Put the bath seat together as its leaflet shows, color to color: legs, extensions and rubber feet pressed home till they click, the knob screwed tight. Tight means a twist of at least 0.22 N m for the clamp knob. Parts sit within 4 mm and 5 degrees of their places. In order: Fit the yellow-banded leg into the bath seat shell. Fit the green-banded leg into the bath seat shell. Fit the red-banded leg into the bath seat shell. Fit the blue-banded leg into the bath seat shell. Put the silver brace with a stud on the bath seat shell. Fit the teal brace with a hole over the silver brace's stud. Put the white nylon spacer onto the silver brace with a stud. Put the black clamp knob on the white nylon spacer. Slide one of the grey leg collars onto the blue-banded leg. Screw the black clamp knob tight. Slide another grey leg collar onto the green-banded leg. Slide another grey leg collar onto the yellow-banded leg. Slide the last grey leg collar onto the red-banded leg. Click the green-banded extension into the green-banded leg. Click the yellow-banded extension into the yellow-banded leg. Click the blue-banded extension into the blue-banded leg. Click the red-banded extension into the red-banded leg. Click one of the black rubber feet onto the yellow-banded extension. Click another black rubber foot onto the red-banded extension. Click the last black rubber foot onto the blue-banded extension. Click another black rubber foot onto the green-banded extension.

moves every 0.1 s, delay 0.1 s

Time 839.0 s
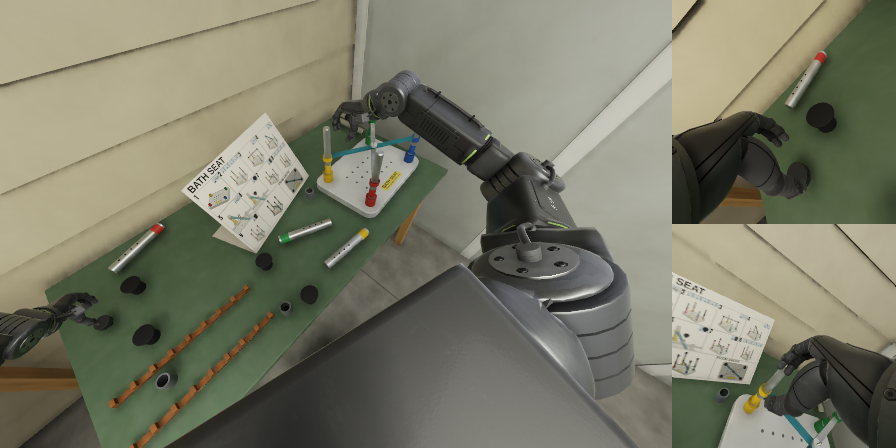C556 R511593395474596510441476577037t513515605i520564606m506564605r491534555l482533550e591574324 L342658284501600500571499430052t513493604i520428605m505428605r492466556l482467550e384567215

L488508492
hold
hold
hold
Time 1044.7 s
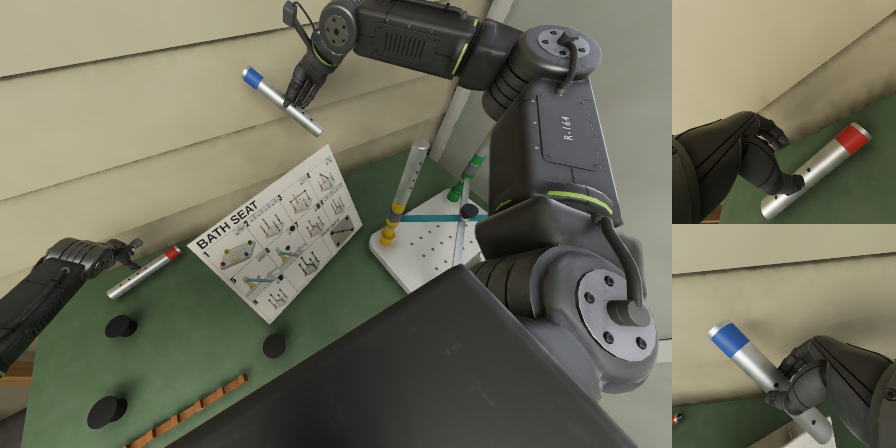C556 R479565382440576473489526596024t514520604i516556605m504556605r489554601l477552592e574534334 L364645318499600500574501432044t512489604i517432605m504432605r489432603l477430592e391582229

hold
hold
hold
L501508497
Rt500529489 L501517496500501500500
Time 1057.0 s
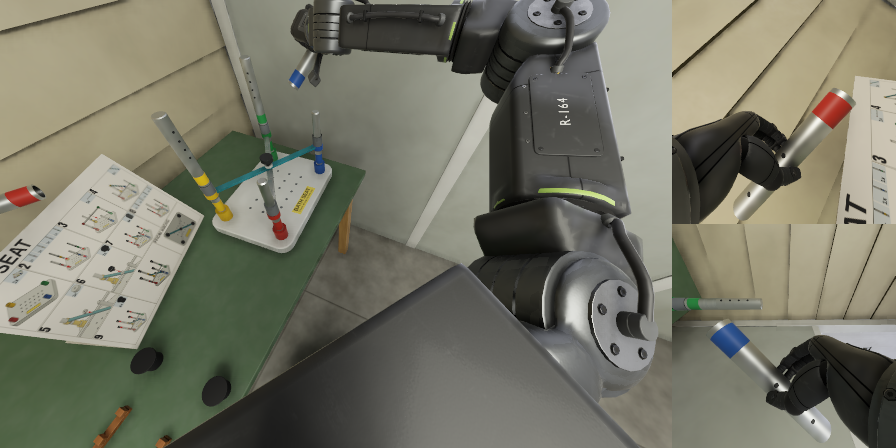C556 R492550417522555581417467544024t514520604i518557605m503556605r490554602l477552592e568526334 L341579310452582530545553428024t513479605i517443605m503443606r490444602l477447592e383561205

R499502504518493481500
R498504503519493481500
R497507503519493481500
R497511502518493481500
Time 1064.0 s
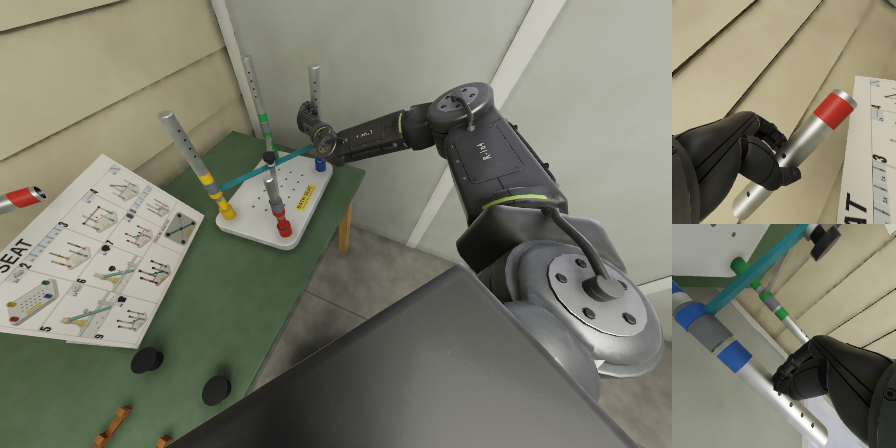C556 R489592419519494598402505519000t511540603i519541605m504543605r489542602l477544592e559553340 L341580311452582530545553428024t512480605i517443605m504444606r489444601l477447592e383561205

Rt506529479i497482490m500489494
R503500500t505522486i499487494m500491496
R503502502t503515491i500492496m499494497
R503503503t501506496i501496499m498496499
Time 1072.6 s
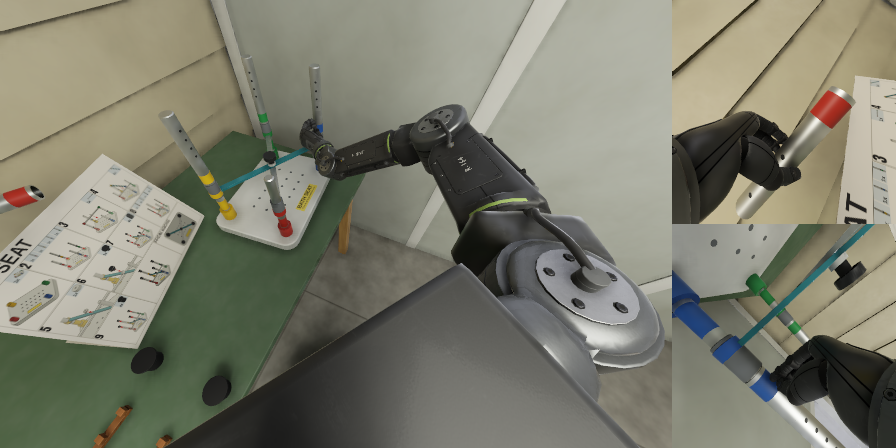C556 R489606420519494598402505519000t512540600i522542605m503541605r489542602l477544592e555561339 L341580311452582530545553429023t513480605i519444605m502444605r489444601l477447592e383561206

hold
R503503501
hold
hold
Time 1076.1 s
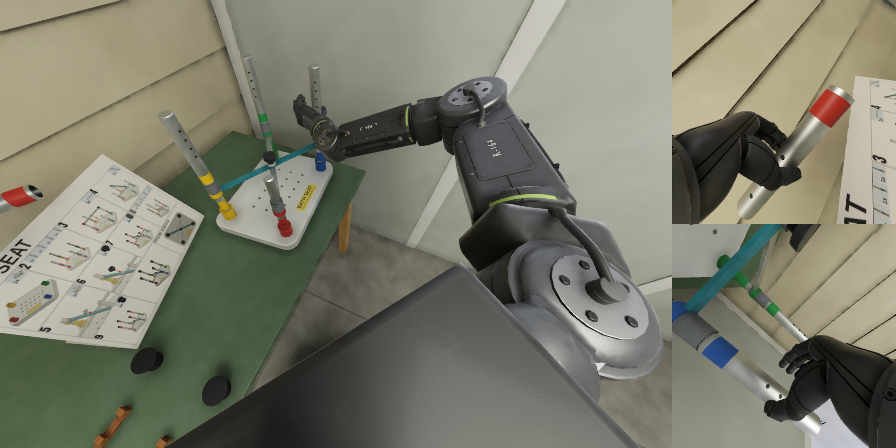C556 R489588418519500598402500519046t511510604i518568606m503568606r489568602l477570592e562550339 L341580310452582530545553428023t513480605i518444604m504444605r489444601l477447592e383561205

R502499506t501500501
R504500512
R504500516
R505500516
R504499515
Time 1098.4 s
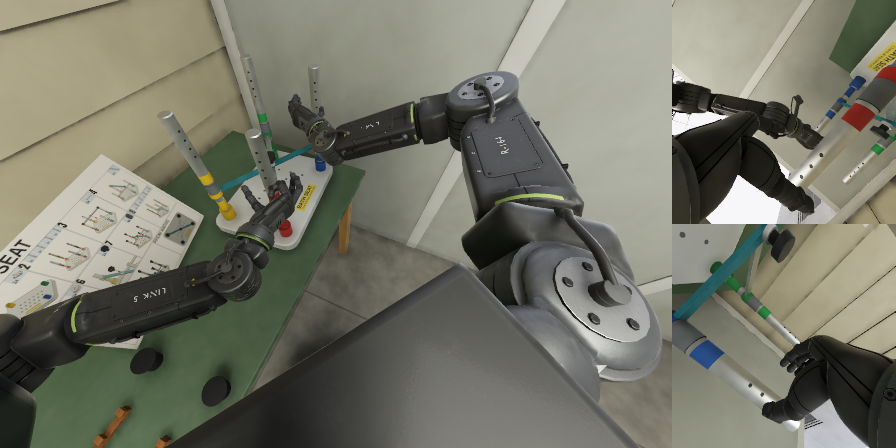C556 R488585410519500598402500519052t512507604i517571606m503572606r490572602l477573592e564548338 L472584334462486592408490461080t512510603i520411604m505411605r492466556l482468551e401579253

L485489487505490488500m500505500
L476491480506486485500i500505500m500506500e498518483
L468495474507484483500t500499500i500505500m500505500e496521475
L462499470508483482500t501491501m500505500r500500499l500499499e497527466
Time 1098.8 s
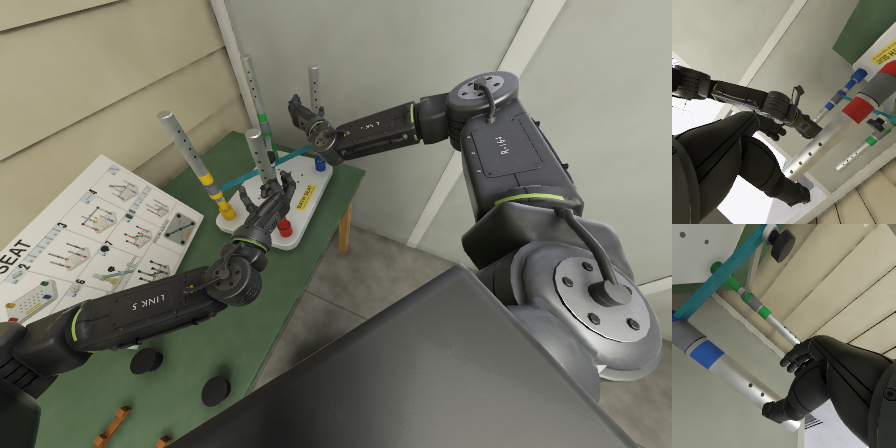C556 R488585410519500598402500519052t512507604i517571606m503572606r490572602l477573592e564548338 L467581331451487587413503451071t512502604i520418605m505417605r492466556l482468551e400583248

L458503467508482481500t500499500m500502500r500500499e500538454
L455505465508482481500t500501500r501500500e505544444
L453507463508482481500r500500501e510546436
L451509462508481482500e511539435
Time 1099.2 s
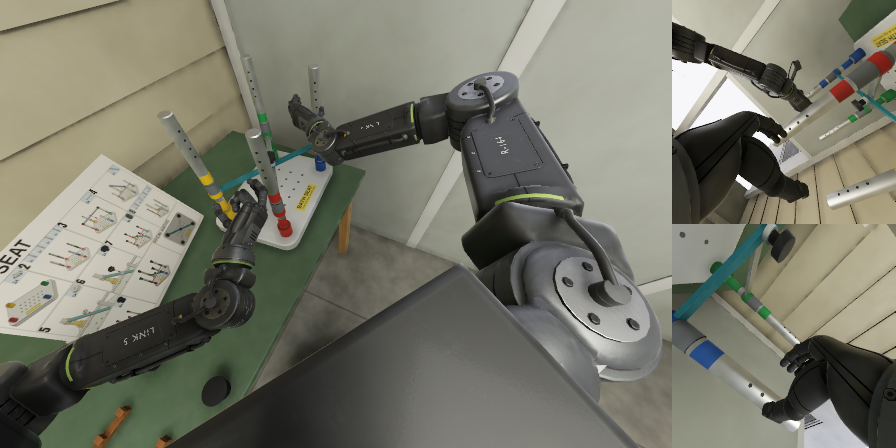C556 R488585410519500598402500519052t512507604i517571606m503572606r490572602l477573592e564548338 L453582321435493575425524438067t512500604i520420605m505420605r492466555l482467550e401595233

L450511461508481482500e514533435
L449512461508481482500e517528435
L449513461508481482500e518524435
L448513460508482482500e519517438
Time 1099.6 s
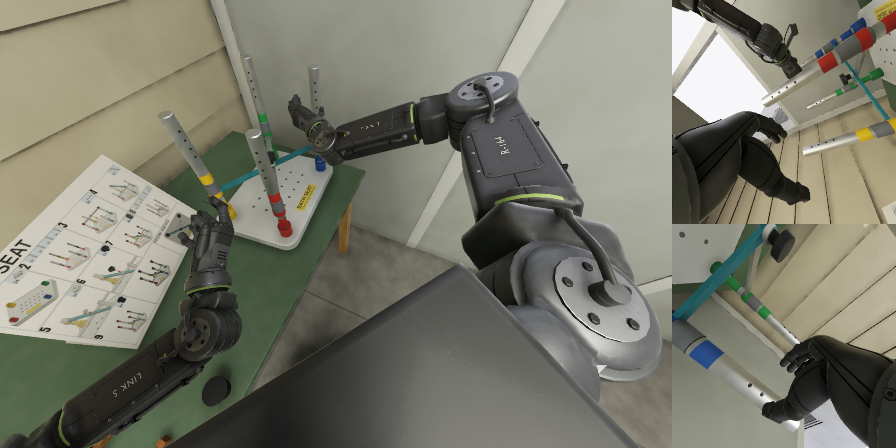C556 R488585410519500598402500519052t512507604i517571606m503572606r490572602l477573592e564549339 L438586309421502562445542428068t512501604i520420605m505420605r492466556l482467550e405604213

L447514459508481483500e521513440
L446514459508481483500e519507443
L446515459508481482500e522505446
L446516459508481482500e524503449
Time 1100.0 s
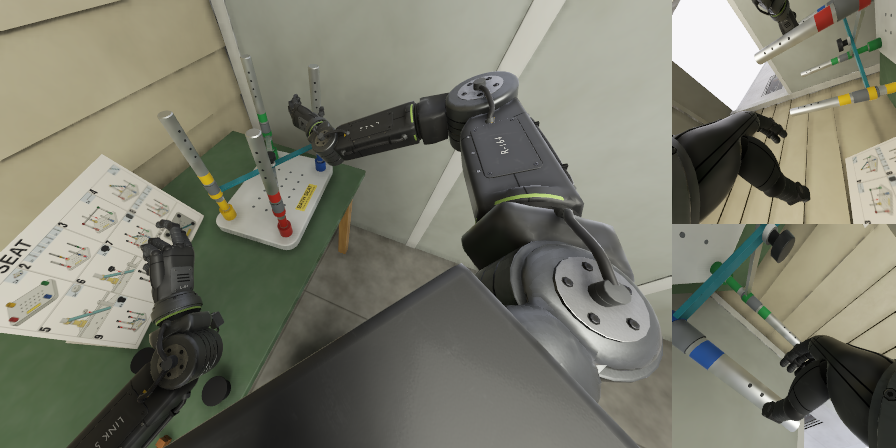C556 R487585410519500598402500519052t512507604i517571606m503572606r490572602l477573592e564549339 L419591295412516545472558424068t512501604i520420605m505420605r492466556l482467550e410607195

L446516458508482482500e521499453
L445517458507482482500e522498457
L445517458507482482500e524498461
L444517458507481482500e524498465
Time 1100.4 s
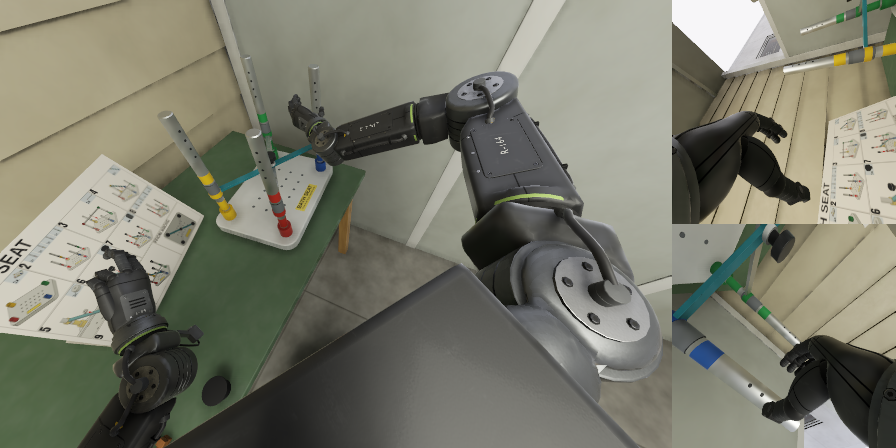C556 R487585410519500598402500519052t512507604i517571606m503572606r490572602l477573592e564549339 L402596283410530530498567426068t512501604i520420605m505420605r492466556l482467550e416606181

L444518458507481481500
L444518458508481481500
L444519458508481481500
L443519458508481482500e503487480
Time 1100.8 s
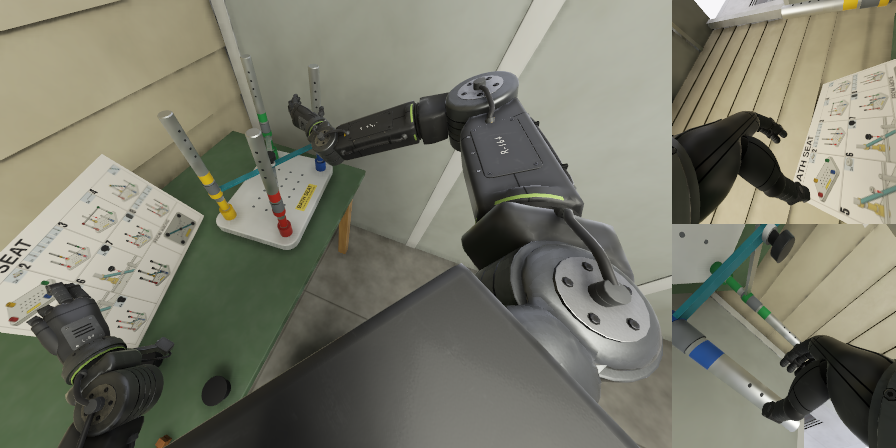C556 R487585410519500598402500519052t512507604i517571606m503572606r490572602l477573592e564549339 L387602271412545518522570432068t512501604i520420605m505420605r492466556l482467550e421603171

L443519457507481482500e502487483
L443519457507481482500e501488486
L443519458507481481500e501491488
L444520458507482481500e500492492
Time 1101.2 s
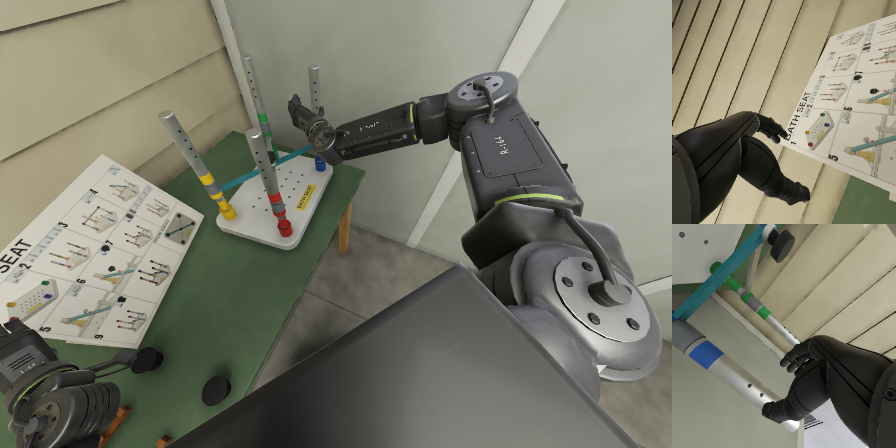C556 R487585410519500598402500519052t512507604i517571606m503572606r490572602l477573592e564549339 L368609257422562504550567446068t512501604i520420605m505420605r492466556l482467550e421599166

L444521458508482481500e498493494
L444521458508482481500e496494497
L444521458508481481500e493495500
L444521458507481481500e490495503
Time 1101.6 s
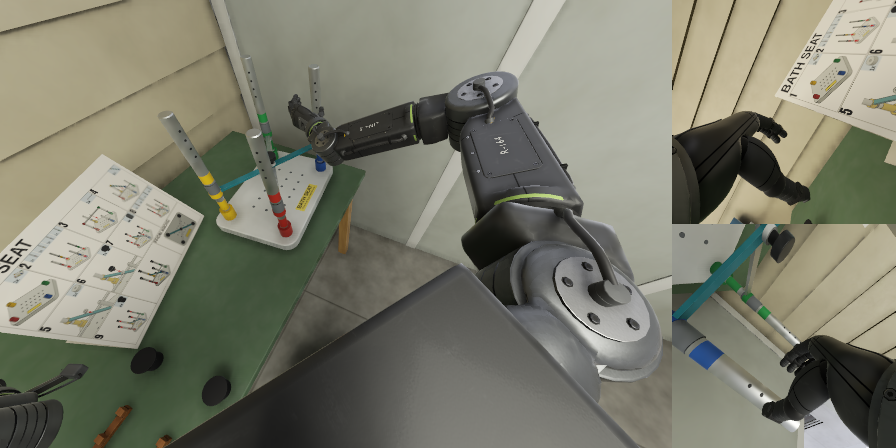C556 R487585410519500598402500519052t512507604i517571606m503572606r490572602l477573592e564549339 L353615246434575498569560460068t512501604i520420605m505420605r492466556l482467550e420597164

L445522459507482482500e487495506
L445522459507482482500e484494508
L446523460508482482500e481494511
L447523460508482481500e479493514
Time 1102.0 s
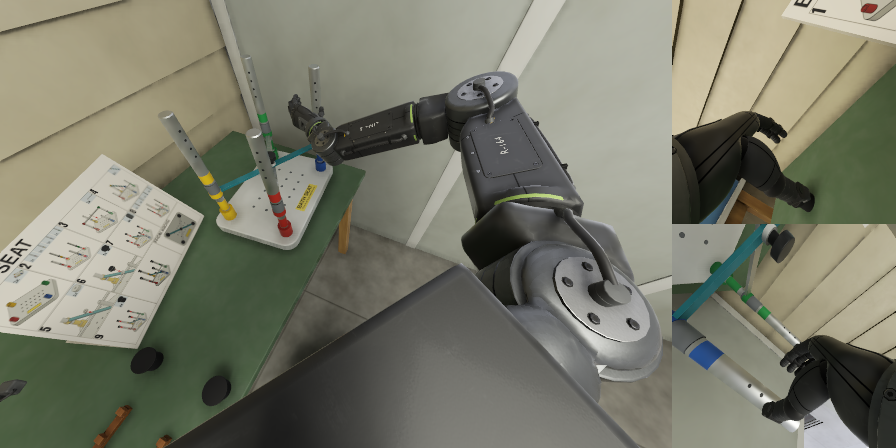C556 R487585410519500598402500519052t512507604i517571606m503572606r490572602l477573592e564549339 L336623233451587492586547479068t512501604i520420605m505420605r492466556l482467550e416595166

L448524461508482481500e476492517
L449524462508482481500e474490520
L451525463508482482500e471489524
L453527465508482482500
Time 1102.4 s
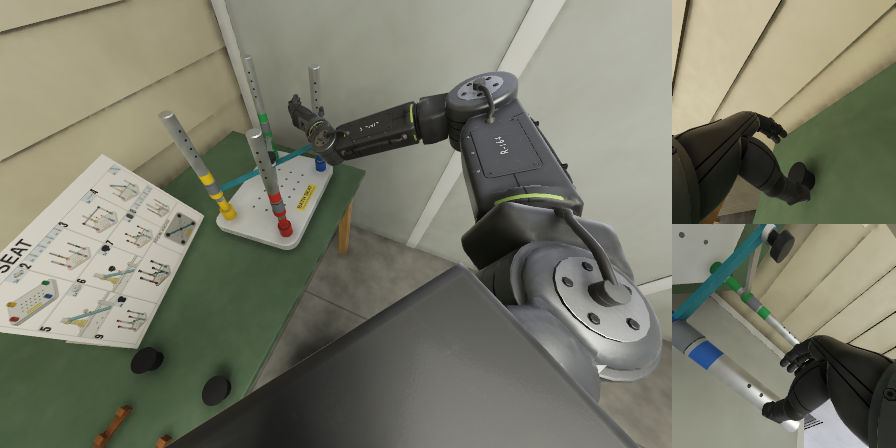C556 R487585410519500598402500519052t512507604i517571606m503572606r490572602l477573592e564549339 L321631222471595493596529499068t512501604i520420605m505420605r492466556l482467550e409592172

L457528467507482482500
L461528470507483482500
L471525477506485485500
L481520484505488488500
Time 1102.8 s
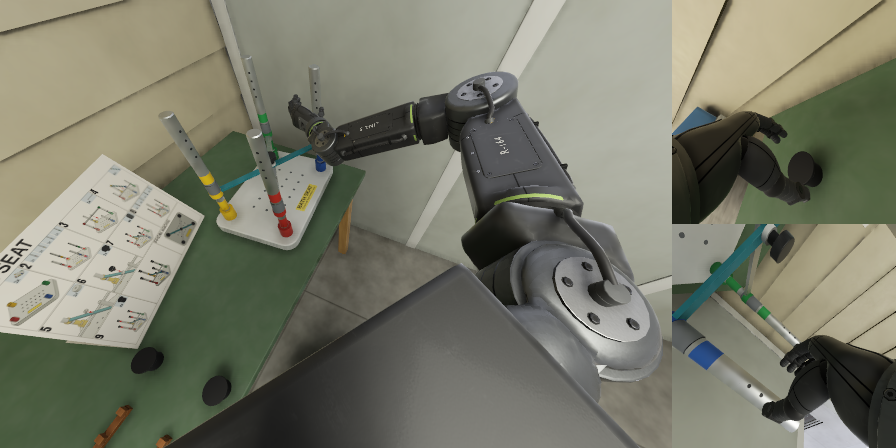C556 R488585410519500598402500519052t512507604i517571606m503572606r490572602l477573592e565549339 L308641212491600496598509518068t512501604i520420605m505420605r492466556l482467550e400590182

L490513491503492493500
hold
hold
hold
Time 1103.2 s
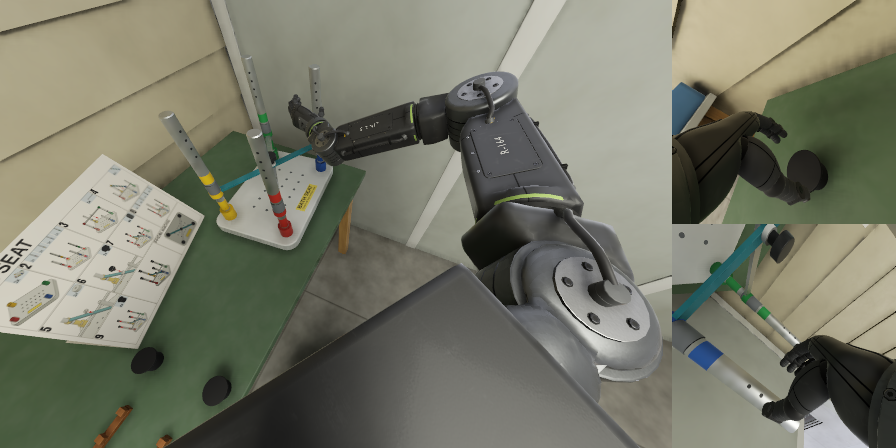C556 R488585410519500598402500519052t512507604i517571606m503572606r490572602l477573592e565549339 L304645209500600500596500527068t512501604i520420605m505420605r492466556l482467550e397589188

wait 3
L502499500
L503498501
hold
hold
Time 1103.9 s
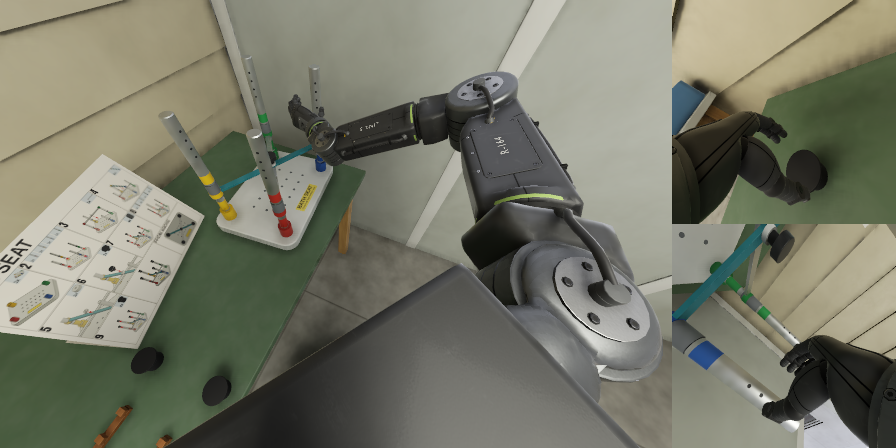C556 R488585410519500598402500519052t512507604i517571606m503572606r490572602l477573592e565549339 L304645209500600500596500527068t512501604i520420605m505420605r492466556l482467550e397589188

hold
hold
L504505500
L506512500
L507518500
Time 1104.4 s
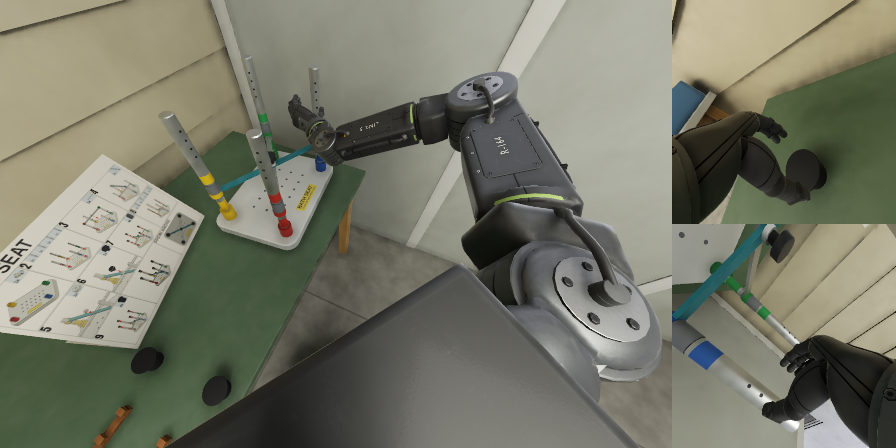C556 R488585410519500598402500519052t512507604i517571606m503572606r490572602l477573592e565549339 L305646209500600500596500527068t512501604i520420605m505420605r492466556l482467550e398590188

L506521500501501499500
L505520501
L503518501
L502515500500500500500
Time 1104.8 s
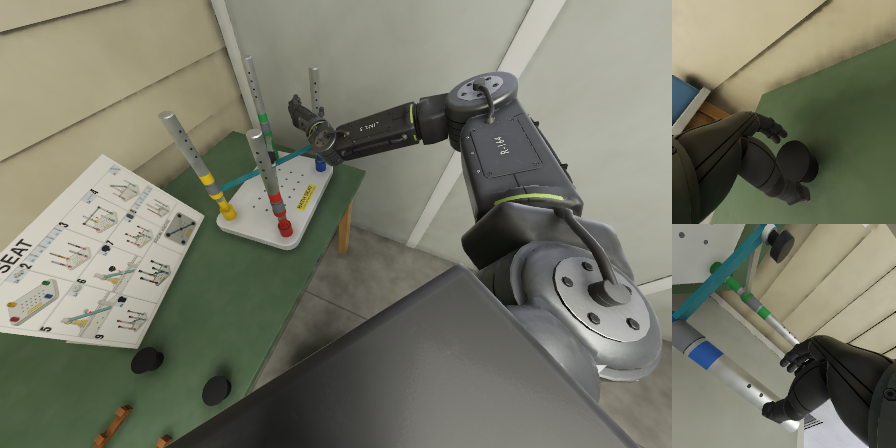C556 R488585410519500598402500519052t512507604i517571606m503572606r490572602l477573592e565549339 L306653210501600500596499527068t512501604i520420605m505420605r492466556l482467550e398592190

L502512500
hold
L501503500
hold
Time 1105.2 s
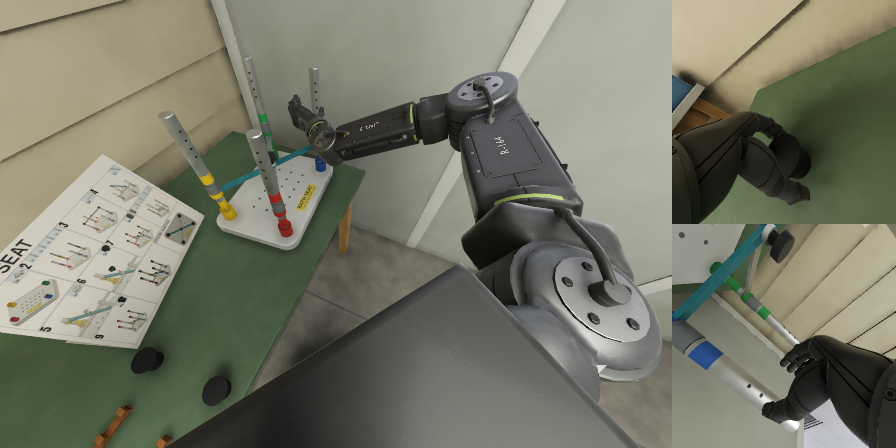C556 R488585410519500598402500519052t512507604i517571606m503572606r490572602l477573592e565549339 L307656210501600500596499527068t512501604i520420605m505420605r492466556l482467550e399593192

hold
L501499499
Lt500497500i500503500m500503500
Lt500494500i500505500m500505500
Lm500505500
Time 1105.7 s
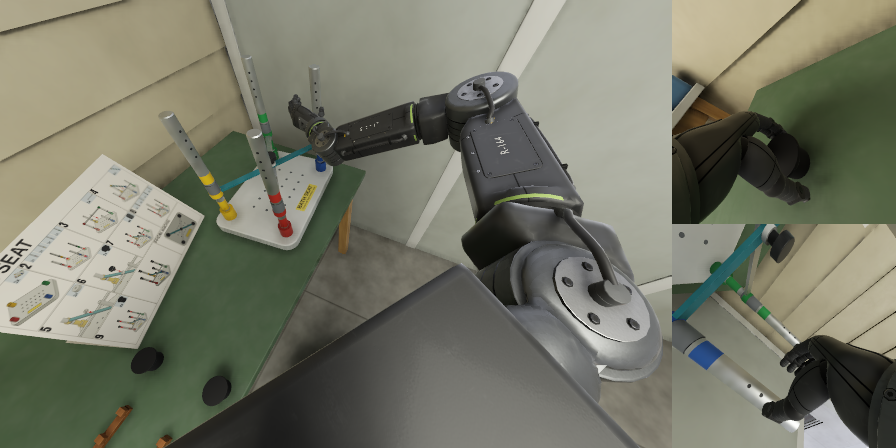C556 R488585410519500598402500519052t512507604i517571606m503572606r490572602l477573592e565549339 L307656210501600500596499527063t513498604i520423605m505423605r492466556l482467550e398593192

Lt500495500i500505500m500505500
Lt500495500i500505500m500505500
Lt500495500i500505500m500505500
Lt500495500i500505500m500505500
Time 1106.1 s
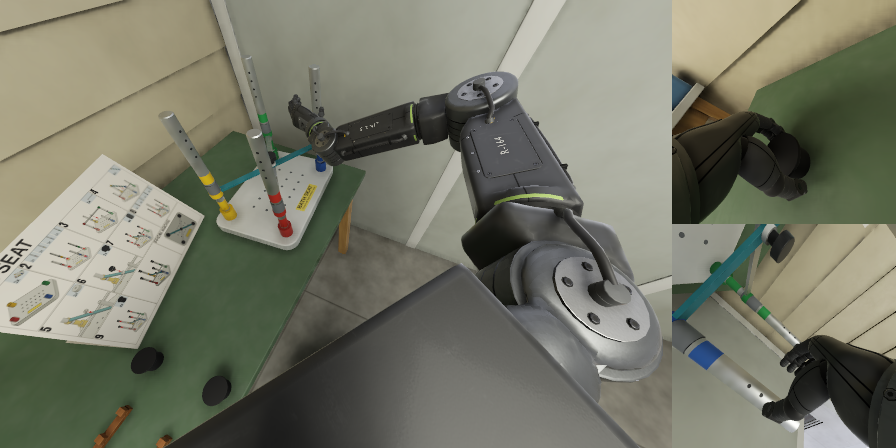C556 R488585410519500598402500519052t512507604i517571606m503572606r490572602l477573592e565549339 L307656209501600500596499527052t513493604i520428605m505428605r492466556l482467550e398593192

Lt500495500i500505500m500505500
Lt500495500i500505500m500505500
Lt500496500i500505500m500505500
Lt500496500i500505500m500505500
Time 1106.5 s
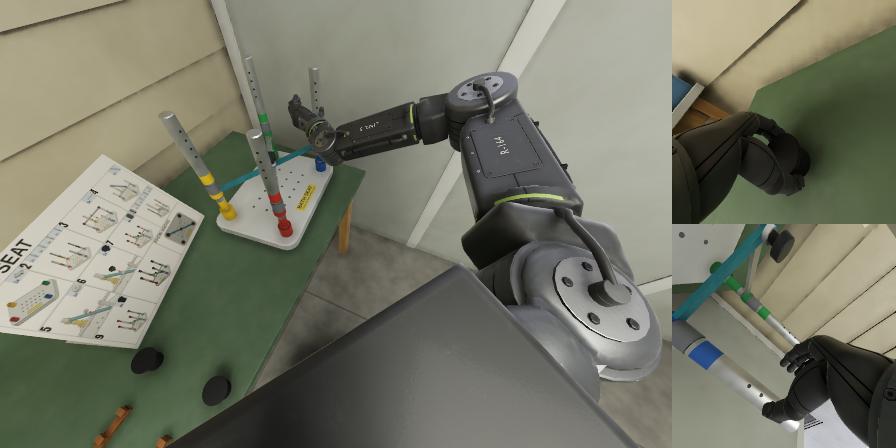C556 R488585410519500598402500519052t512507604i517571606m503572606r490572602l477573592e565549339 L306656209501600500596499527039t513487604i520435605m505435605r492466556l482467550e398593192

Lt500501500i500502500m500505500
Lt500496500i500502500m500501500r500500499
Lt501487498i499505499m500504499r500500498l500500499
Lt502479495i499509498m500507497r500500497l500500498
Lt502480495i499510498m500509497
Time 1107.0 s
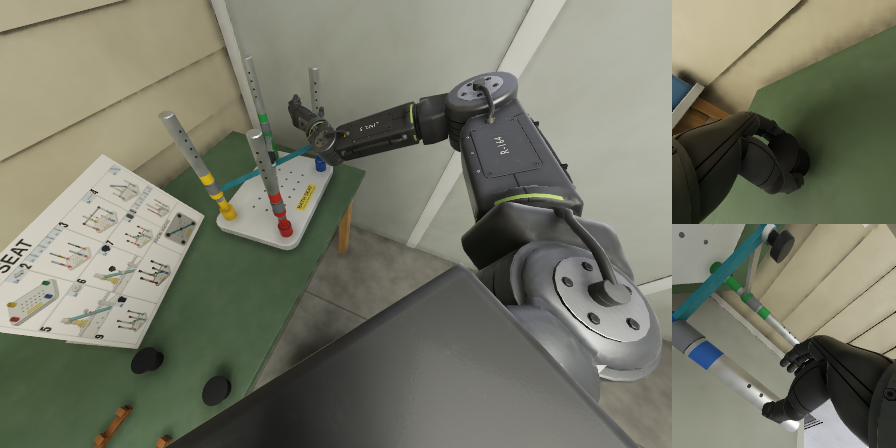C556 R488585410519500598402500519052t512507604i517571606m503572606r490572602l477573592e565549339 L306656209501600500596499527035t513485604i520437605m505437605r492466555l482467549e398593192

Lt501480496i499512498m500511497r500500498l501500498
L501495500t501482496r500500498l501500498
L501492500r500500498
L501489500r500500498l500500498
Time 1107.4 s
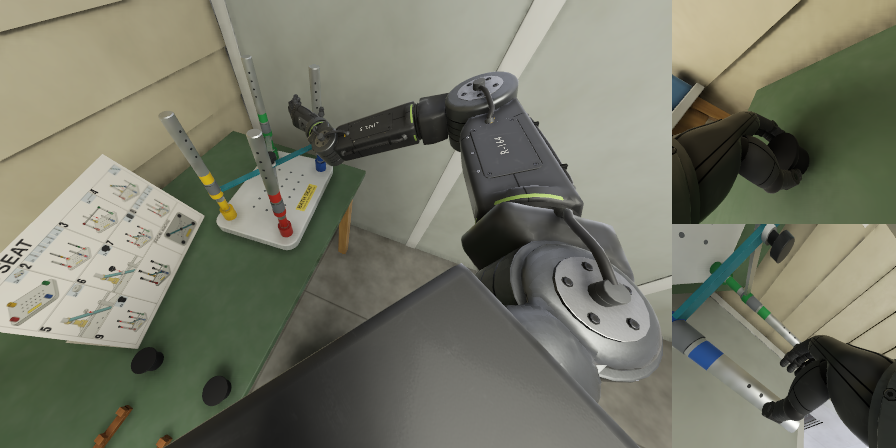C556 R488585410519500598402500519052t512507604i517571606m503572606r490572602l477573592e565549339 L307656210501600500596499527031t513482604i520439605m506439605r492466552l483467547e398593191

L501487500
L501481500r500500498l500500498
L502475499
L502471499
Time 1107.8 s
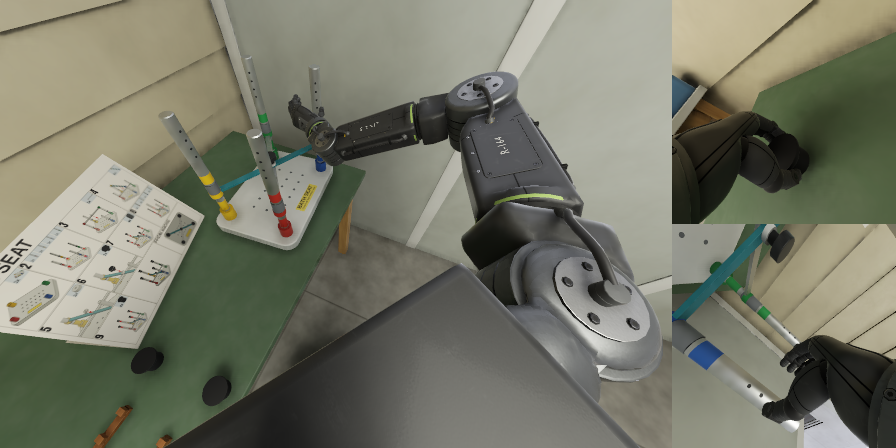C556 R488585410519500598402500519052t512507604i517571606m503572606r490572602l477573592e565549339 L306652210501600500596499527029t513482604i520440605m506440605r492467550l482467545e399592189

L502472499r500499498l500499499
L501479500
hold
hold
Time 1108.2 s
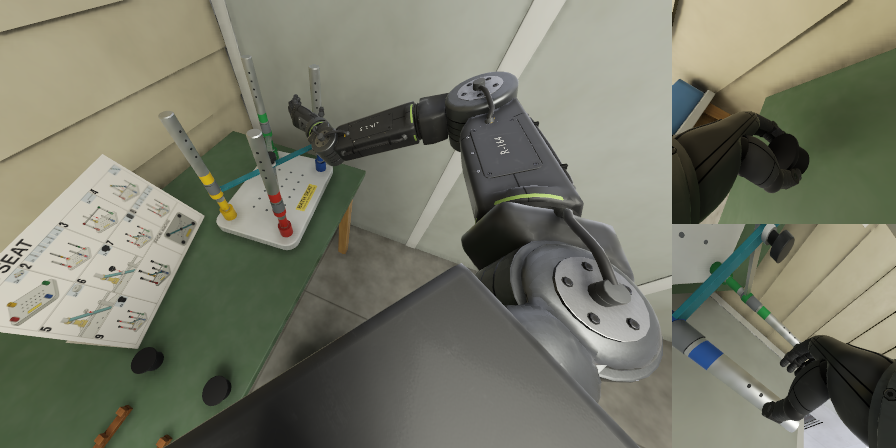C556 R488585410519500598402500519052t512507604i517571606m503572606r490572602l477573592e565549339 L307644210500600500596500527029t513481604i520440605m506440605r492466548l482466543e398590186

hold
hold
L501498499
R501496500e498495500 L501495499
R501491500e498490500 L501490499e499490499
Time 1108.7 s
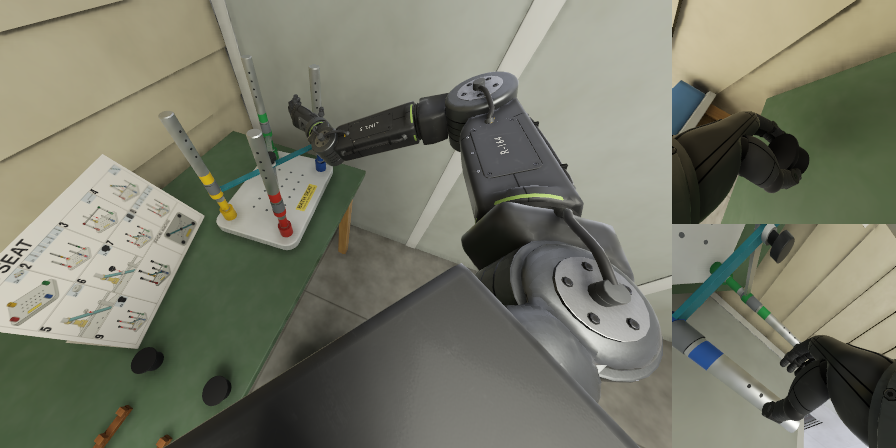C556 R488585410519500598402500519052t512507604i517571606m503572606r490572602l477573592e565549339 L307644210501600500596499527029t513481604i520440605m506440605r492466548l482466543e398589186

R501484499e498482500 L501483500e499483499
R502476499e499477500 L501475500e499477499
R502469499e500473500 L502468500e500473498
R502467500e500471500 L502466500e500472499
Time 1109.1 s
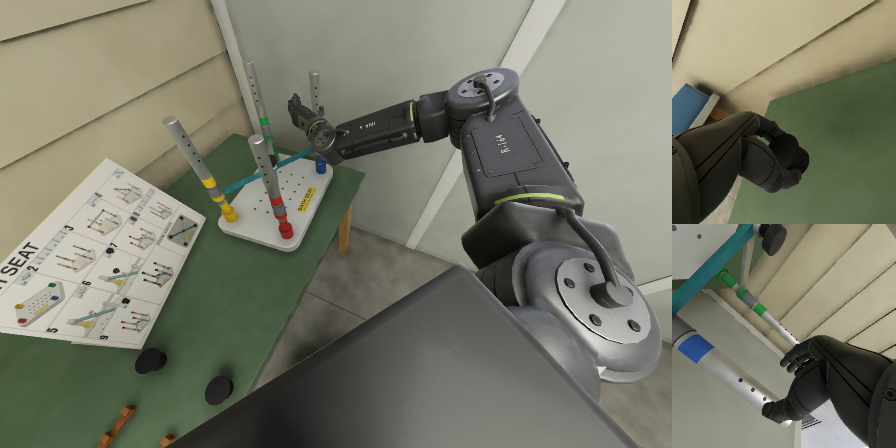C556 R488583410519500598402500519052t512507604i517571606m503572606r490572602l477573592e565548339 L307642210500600500596499527029t513481604i520440605m506440605r492466548l482466543e398589185

R501468500e500471500 L502467500e500471500
R501470500e499471500 L501470500e500471501
R501472500e499473500 L501472499e500472501
R502472499e499473500 L501471499e500472501
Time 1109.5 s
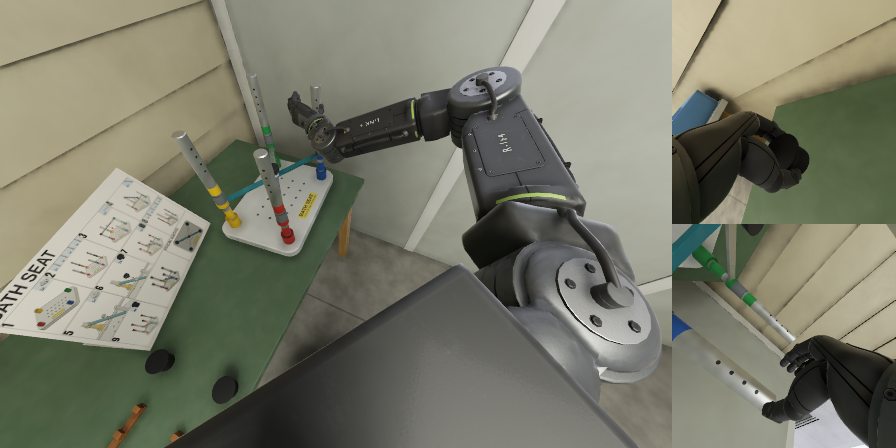C556 R487583410519500598402500519052t512507604i517571606m503572606r490572602l477573592e565547339 L307642210501600500596499527029t513481604i520440605m506440605r492466548l482466543e398588185

R502471499e499472500 L501470499e500472501
R502471499e499472500 L502470500e500472501
R502471500e499472500 L502470500e500472501
R501472500e498473500 L502472500e500472501
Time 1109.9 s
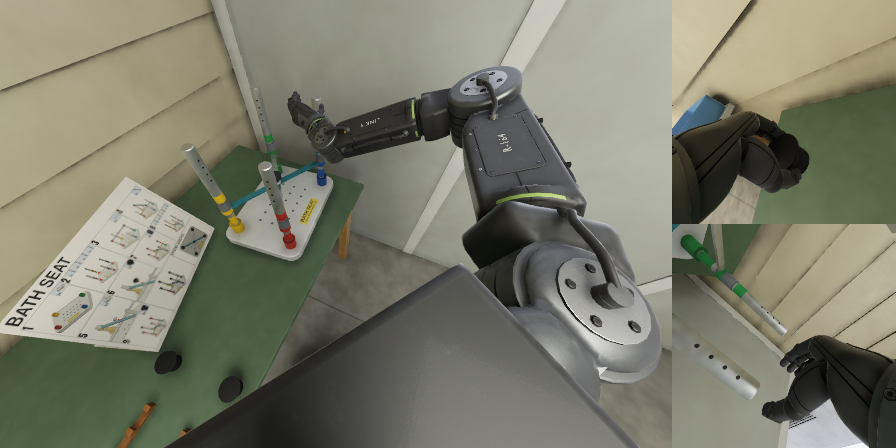C556 R488583410519500598402500519052t512507604i517571606m503572606r490572602l477573592e565547339 L307642210501600500596499527029t513481604i520440605m506440605r492466548l482466543e398588185

R501472500e498473500 L501471500e500472501
R501472499e499473500 L501471499e500473501
R502473499e499473500 L501471500e500473501
R502474499e499474500 L502473500e500474501
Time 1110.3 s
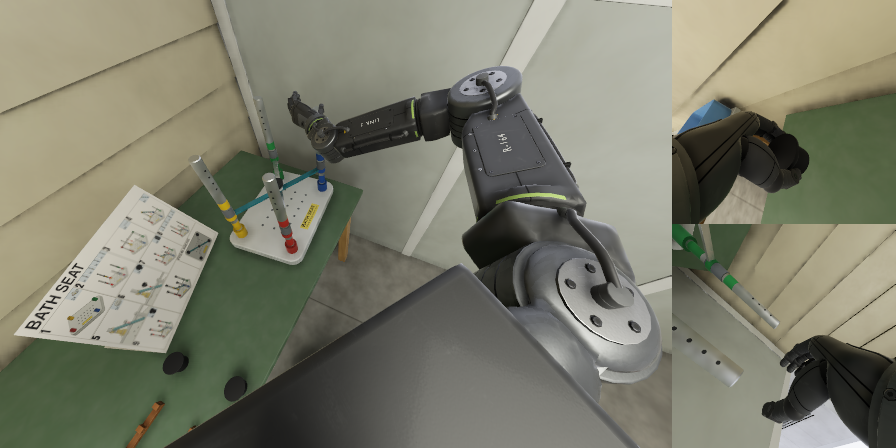C556 R488583410519500598402500519052t512507604i517571606m503572606r490572602l477573592e565547339 L307642210501600500596499527029t513481604i520440605m506440605r492466548l482466543e398588185

R502474500e499475500 L502474500e500474502
R501472500e499474500 L502472499e500473501
R501473500e498473500 L501472499e500473502
R502477499e497475501 L501476499e500474503
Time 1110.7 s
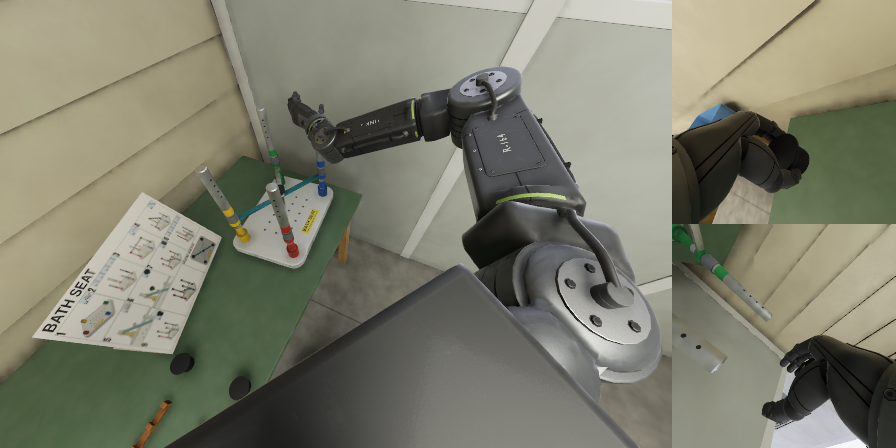C556 R488583410519500598402500519052t512507604i517571606m503572606r490572602l477573592e565547339 L307642209501600500596499527029t513481604i520440605m506440605r492466548l482466543e398588185

R502483499e497481501 L501482500e500480504
Le501487503
hold
R501498500
